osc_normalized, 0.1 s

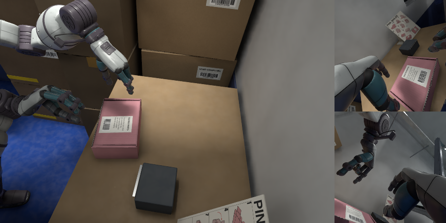R 659 -14 912, 86 -35 -38, 35 -14 93, 49, tips 21 23 153, 30 93 155, 6 93 154. L 789 112 912, 11 3 -99, -78 62 -7, 53, tips 21 -7 153, 21 -108 155, 9 -55 93. Base. Camera 871 -480 1415, 11 67 -74, 99 -11 5

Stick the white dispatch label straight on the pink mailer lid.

[-0.013, -0.013, 0.006, 0.000, 0.000, 0.000, 0.04, 0.000, -0.018, 0.000, 0.000, 0.015, 0.000, 0.000, 0.015, 0.000, -0.045, -0.042, -0.018, 0.028, 0.020, -0.067, 0.10, 0.000, 0.000, 0.000, 0.000, 0.000, 0.000, 0.000, 0.000, 0.000, 0.000, 0.000, 0.000]
